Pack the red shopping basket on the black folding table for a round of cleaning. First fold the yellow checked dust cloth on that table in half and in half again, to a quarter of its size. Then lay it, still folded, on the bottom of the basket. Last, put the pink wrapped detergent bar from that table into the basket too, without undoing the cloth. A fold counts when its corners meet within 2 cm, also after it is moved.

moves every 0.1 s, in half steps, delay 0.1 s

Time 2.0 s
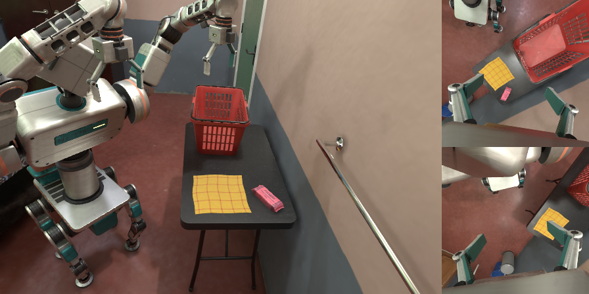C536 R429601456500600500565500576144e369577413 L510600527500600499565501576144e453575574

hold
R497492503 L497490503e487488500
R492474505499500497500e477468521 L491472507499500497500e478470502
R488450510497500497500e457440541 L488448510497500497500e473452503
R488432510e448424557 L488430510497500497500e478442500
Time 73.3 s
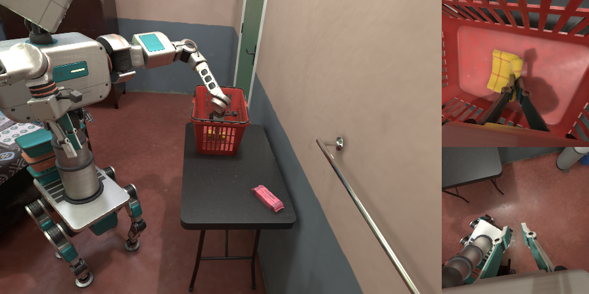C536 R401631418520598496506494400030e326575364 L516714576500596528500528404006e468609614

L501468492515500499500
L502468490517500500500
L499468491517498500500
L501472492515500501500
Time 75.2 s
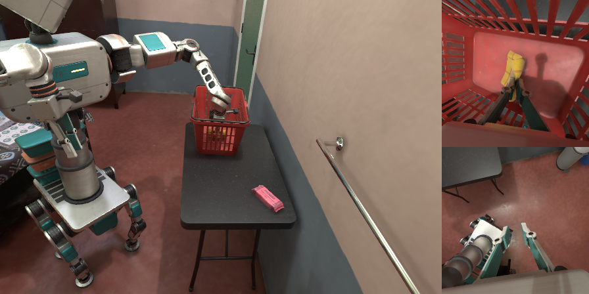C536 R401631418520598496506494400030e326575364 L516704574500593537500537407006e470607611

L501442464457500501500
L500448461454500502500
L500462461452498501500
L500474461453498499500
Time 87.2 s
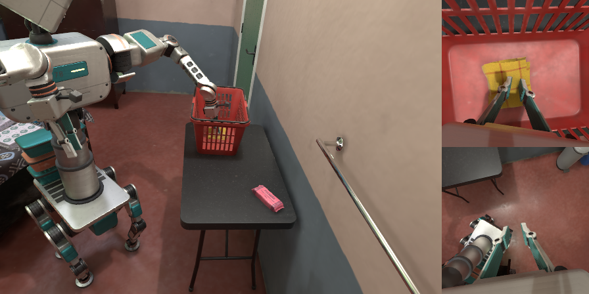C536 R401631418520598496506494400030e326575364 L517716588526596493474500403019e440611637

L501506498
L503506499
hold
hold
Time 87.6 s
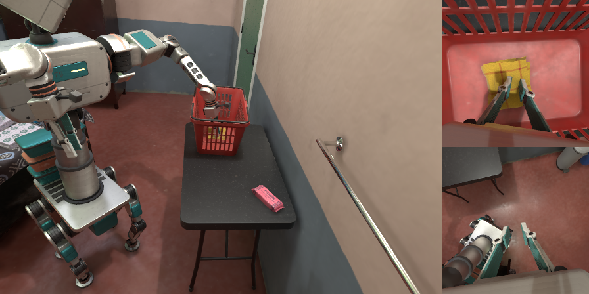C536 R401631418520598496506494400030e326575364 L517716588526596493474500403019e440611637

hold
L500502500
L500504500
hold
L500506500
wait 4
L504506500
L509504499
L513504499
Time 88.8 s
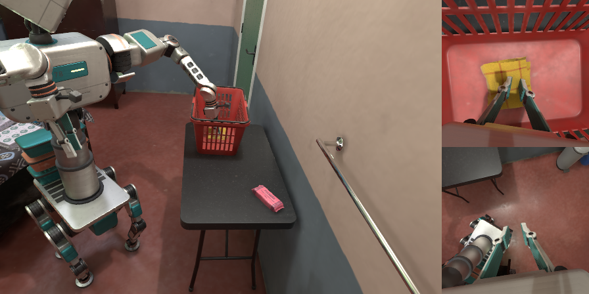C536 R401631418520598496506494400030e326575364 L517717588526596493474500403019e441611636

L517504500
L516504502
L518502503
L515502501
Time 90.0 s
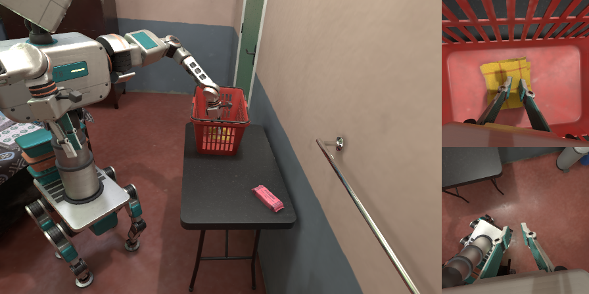C536 R401631418520598496506494400030e326575364 L521717588526596493474500403019e443611635

L519504501
L523502500
L523502502
L525500503
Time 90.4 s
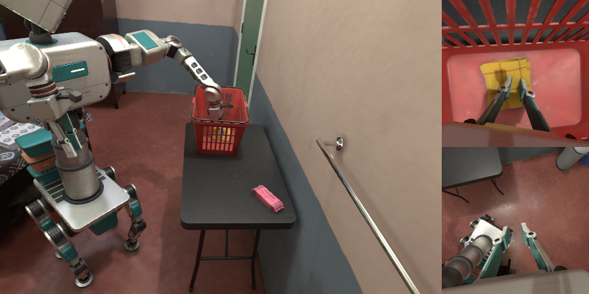C536 R401631418520598496506494400030e326575364 L523717588526596493474500403019e445611634

L523500500
L525500501
L521500501
L513500500
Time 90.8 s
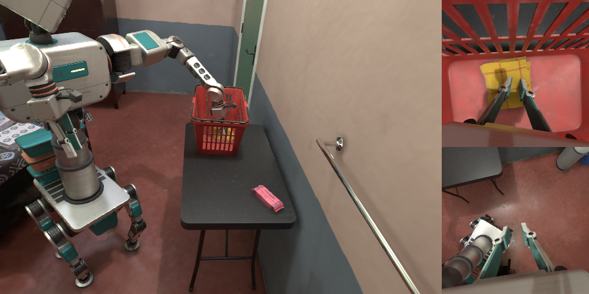C536 R401631418520598496506494400030e326575364 L527716588526596493474500403019e448611632

hold
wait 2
L500502500
L502504501
L502506501
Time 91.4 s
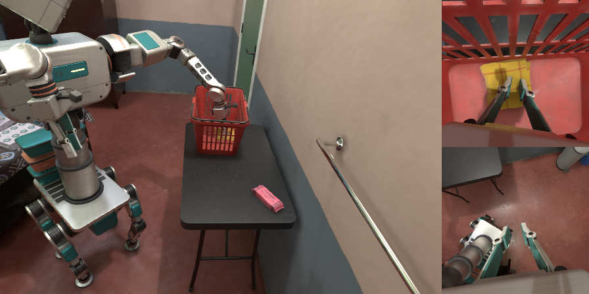C536 R401631418520598496506494400030e326575364 L529716588526596493474500403019e449611631

L502508501
L502508501
L506506500
L508506501
L511504500
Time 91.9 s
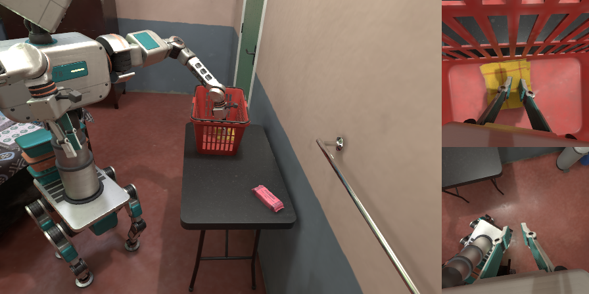C536 R401631418520598496506494400030e326575364 L529717588526596493474500403019e450611631

L508504501
hold
hold
hold
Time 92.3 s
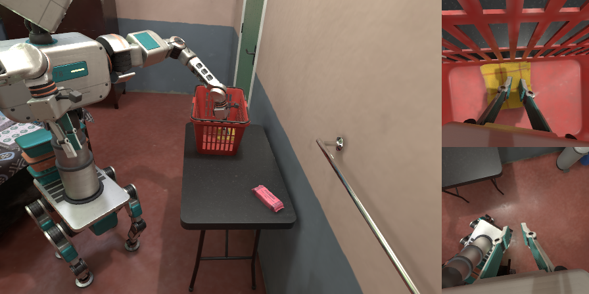C536 R401631418520598496506494400030e326575364 L530717588526596493474500403019e450611630

L496484500
L491468501501500498503
L489458496501504498500
L486460491502510501507
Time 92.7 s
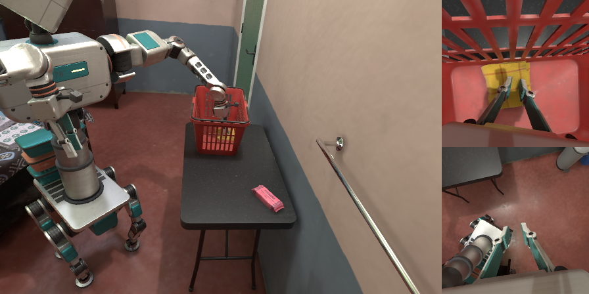C536 R401631418520598496506494400030e326575364 L530714588527596493474500403019e449611631

L488470481505520504500
L490480475511530506506
L493484467513538505500
L490484464513542505505
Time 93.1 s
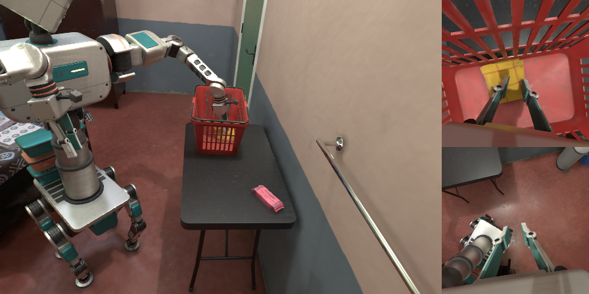C536 R401631418520598496506494400030e326575364 L528709585524597493463503407032e447610633

L490484460513542505500
L490484460512542507505
L490484460512542507500
L491484460512542507505
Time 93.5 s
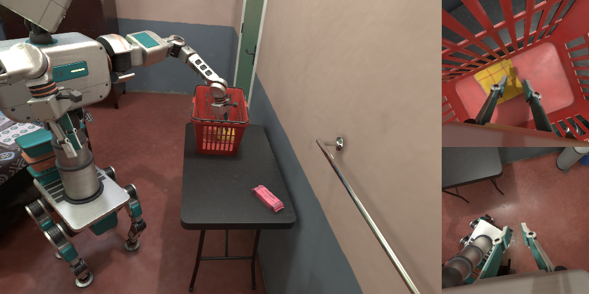C536 R401631418520598496506494400030e326575364 L526706579520598495441508420042e451609630

L490484460512540507500
L491484462513538505500
L492488469511532504500
L496490477507524503500
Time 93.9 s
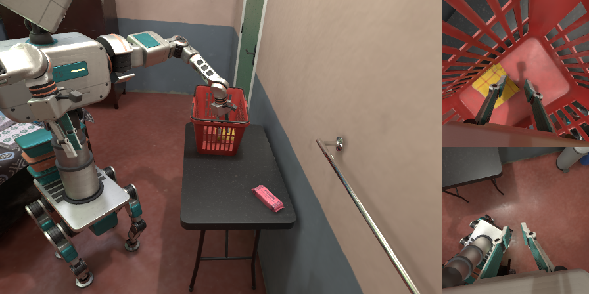C536 R401631418520598496506494400030e326575364 L524703572516599499424511437047e455609627

L497494486504514501500
L498498493502508501503
hold
L500500500
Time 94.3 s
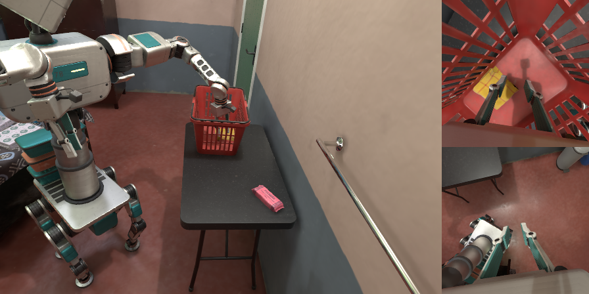C536 R401631418520598496506494400030e326575364 L524702570515599500418512444049e457609625

hold
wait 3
L503504510496506500497
L506508519493514502500
L510514536486526503494
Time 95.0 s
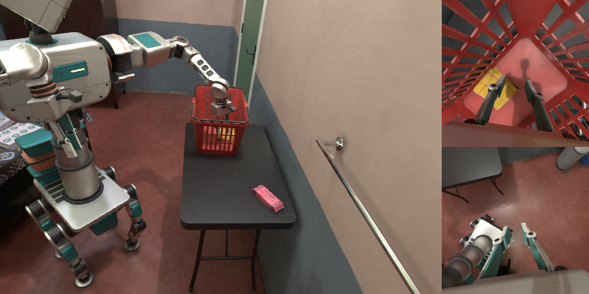C536 R401631418520598496506494400030e326575364 L524702570515599499417512445050e457609626

L513518544481534504494
L515520551480538503500e474508518
L516520553478540502496
L514520552478540502500
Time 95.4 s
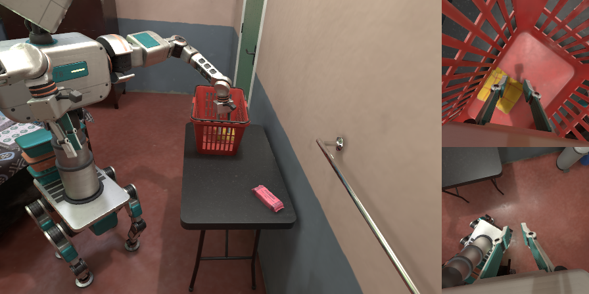C536 R401631418520598496506494400030e326575364 L526705578511598487408505461039e453609628

L516518549478540502500
L511518538480536501500
L510516525485530501500
L507524515489520500500
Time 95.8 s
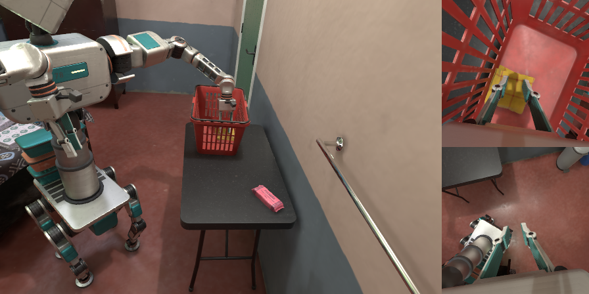C536 R401631418520598496506494400030e326576364 L528709585505596472402500482038e452610629

L507532509
L506540502
L503538497
L502526494
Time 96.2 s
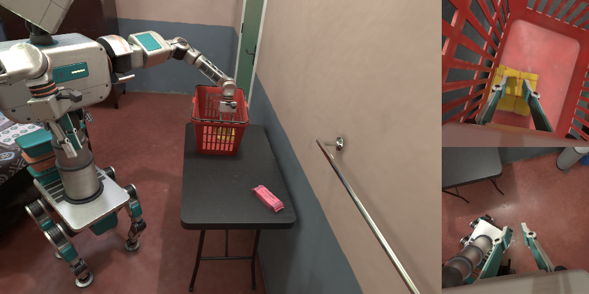C536 R401631418520598496506494400030e326576364 L530714587503595469401499489038e456611626

L499514497
hold
L498502499501500498497
L500502500500500500496
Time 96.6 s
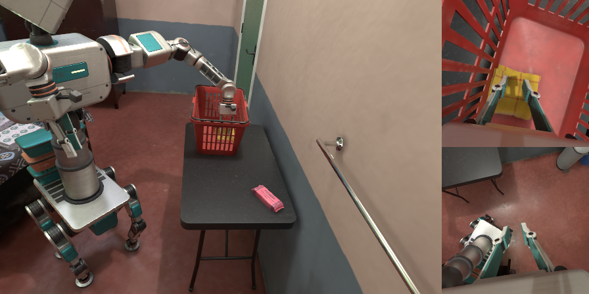C536 R401631418520598496506494400030e326576364 L530716586503595469401499489038e457611625

L500502500500500500508
hold
hold
hold
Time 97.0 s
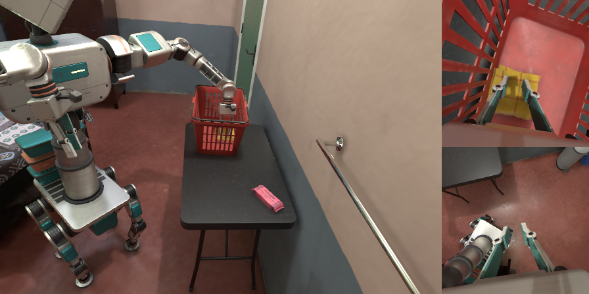C536 R401631418520598496506494400030e326576364 L530716586503595469401500489036e457611625

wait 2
L501502498
L501504498
hold
L498504493
L496504481500502500500
L494502470500504500500
L494500466
L493498463500504500500
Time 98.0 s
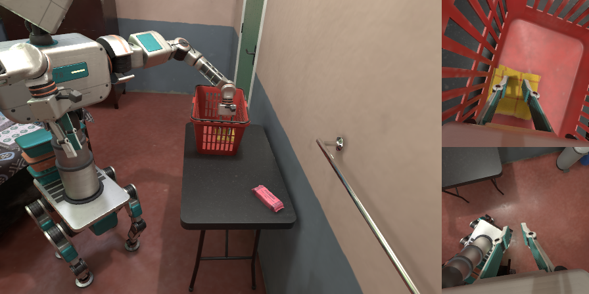C536 R401631418520598496506494400030e326576364 L529716584503595469401500489036e457611625

L493498463500504500500
L493496463500506500500
L493496463
L493496463500506500500
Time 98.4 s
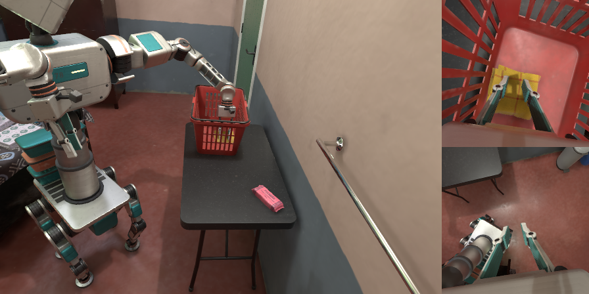C536 R401631418520598496506494400030e326576364 L528716578502595469400500492036e458611624

L491500462
L493502461500504500500
L491506460500504500500
L492506459500506500500
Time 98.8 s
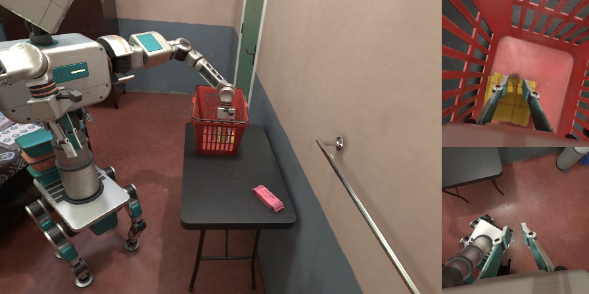C536 R401631418520598496506494400030e326576364 L526716571502595469400500495036e459611623

L491508460
L493508461500504500500
L493504463500504500500
L492500465500506500500
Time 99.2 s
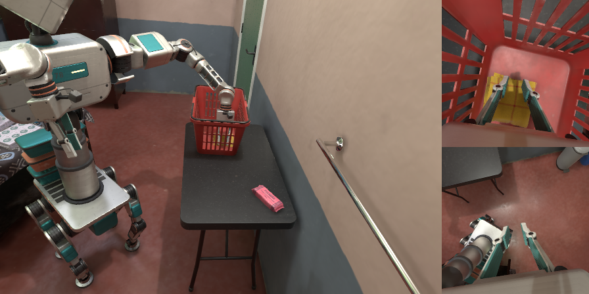C536 R401631418520598496506494400030e326576364 L525716565501595469400500497036e461611621

L492498465
L492496465499506502500
L492496465
L494498472500504500500
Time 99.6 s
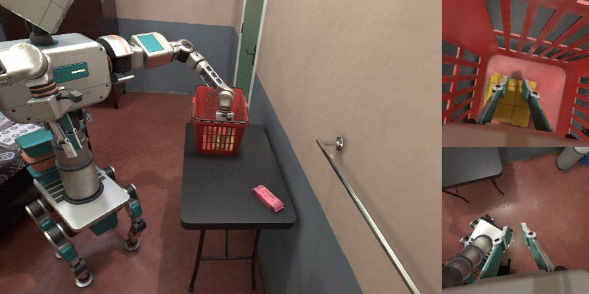C536 R401631418520598496506494400030e326576364 L524716559500595469400500500036e463611620

hold
L498500493
hold
hold
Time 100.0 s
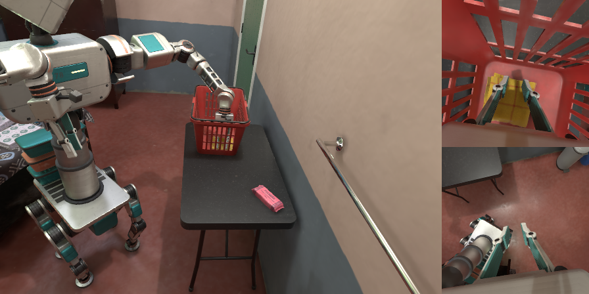C536 R401631418520598496506494400030e326576364 L523716555500595470400500502036e464611619

hold
L501494509
L502488518
L503490525
L505498526
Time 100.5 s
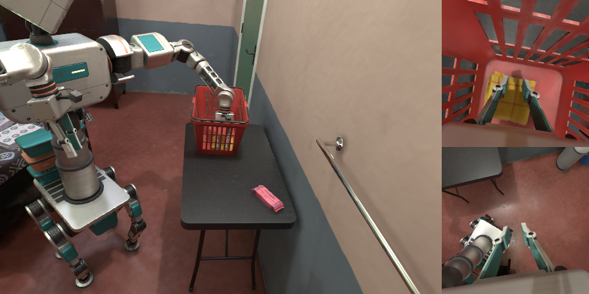C536 R401631418520598496506494400030e326576364 L523715557500595469400500502036e463611619

L503510520
L502516511
L500514504
hold
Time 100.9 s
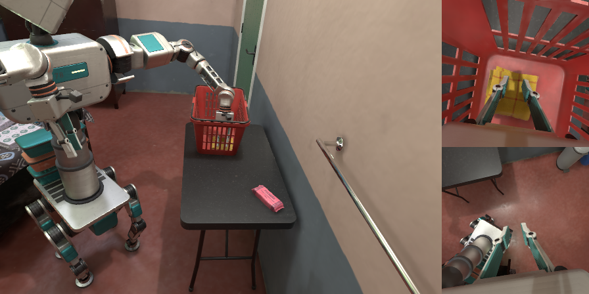C536 R401631418520598496506494400030e326576364 L524716560500595469400500502036e462611620

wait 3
L500504500
L500506500
hold
L500506496
L501506492
L500504487
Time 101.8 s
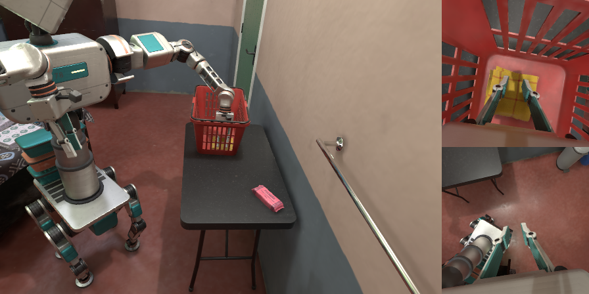C536 R401631418520598496506494400030e326576364 L524716560500595469400500502036e463611620

L499504485
L498504482
L498502482
L501502481
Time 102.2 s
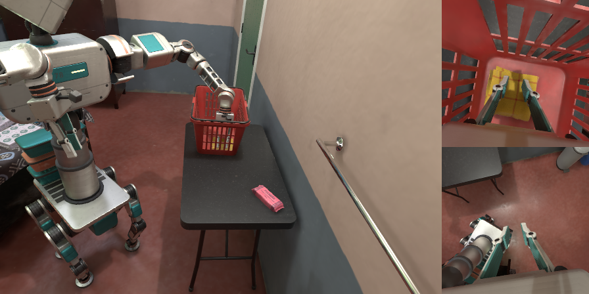C536 R401631418520598496506494400030e326576364 L524716558500595470400500502036e463611619

L501502481
L501502481
L500502483
L500502483
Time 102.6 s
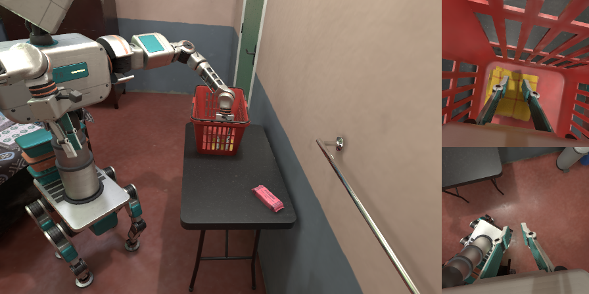C536 R401631418520598496506494400030e326576364 L524716555500595470400500502036e465612618

L498502482
L499502485
hold
hold
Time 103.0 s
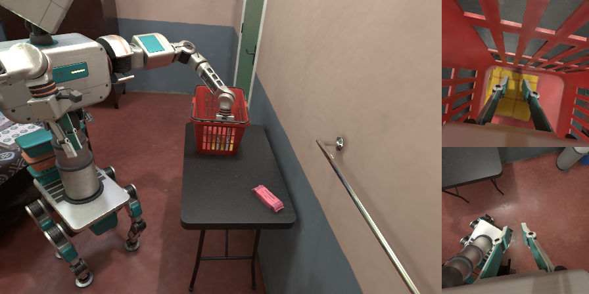C536 R401631418520598496506494400030e326576364 L524716552500595470400500502036e465612617

hold
L499502497
hold
L500504496
L500506494
L499506491
L499504491
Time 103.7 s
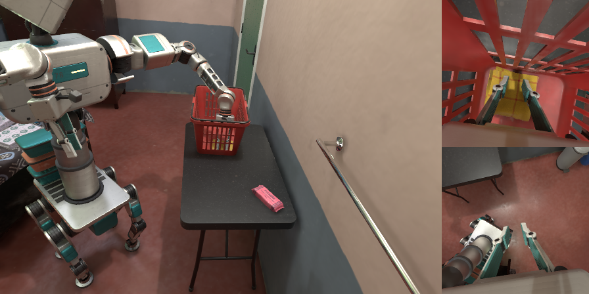C536 R401631418520598496506494400030e326576364 L524716552500595469400500502036e466612616

L500504489
L498504489
L498504489
hold
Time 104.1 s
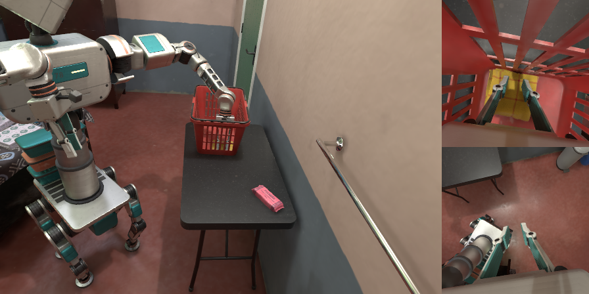C536 R401631418520598496506494400030e326576364 L524716550500595470400500502036e466612616

L500504496
hold
hold
L500496500
L500492500
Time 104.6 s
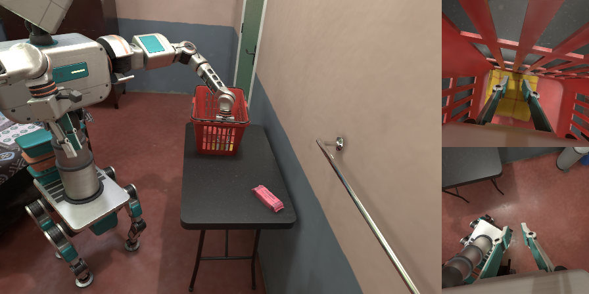C536 R401631418520598496506494400030e326576364 L524716549500595470400500502036e467612615

L499488502
L499484504500498500505
L497478507500492500500
L495468513502484501511
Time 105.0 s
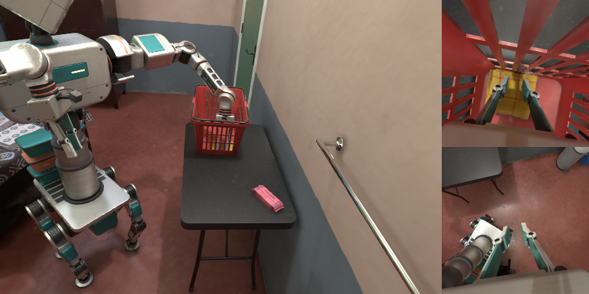C536 R401631418520598496506494400030e326576364 L524714550500595470400500501036e466612616

L491454518502476501500
L489444524502472501503
L489446524502474501500
L492456521501478503500
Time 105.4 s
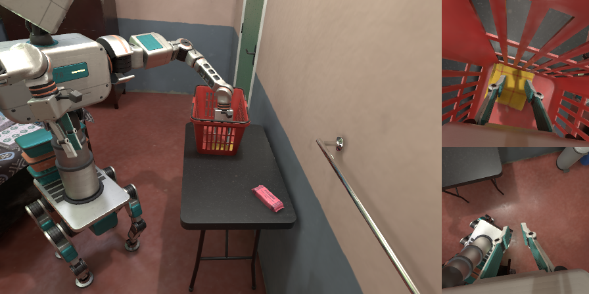C536 R401631418520598496506494400030e326576364 L522707553504596471401500488050e461610621

L496474511
hold
L497498501500498500500
hold
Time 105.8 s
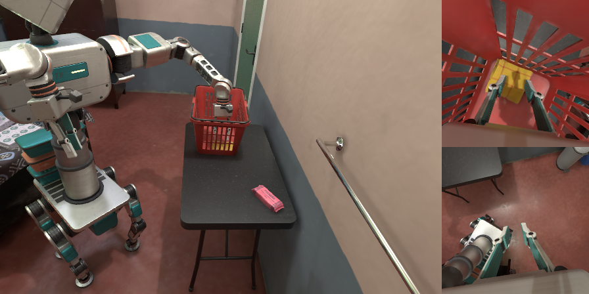C536 R401631418520598496506494400030e326576364 L522702555505596471402499480050e457609625

hold
hold
L502476501500498500504
L502448501502496501510
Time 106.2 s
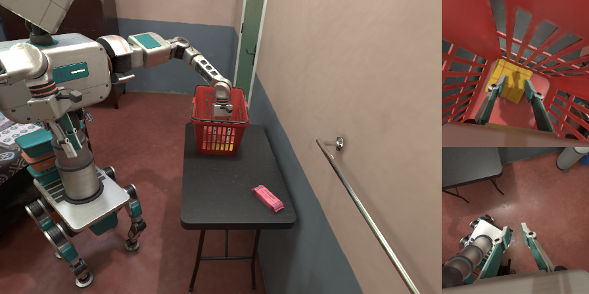C536 R401631418520598496506494400030e326576364 L521702555506596471402500480050e457609625

L502408501502494501500
L498384499504492501506
L501368498504490500500
L501364496506490500508
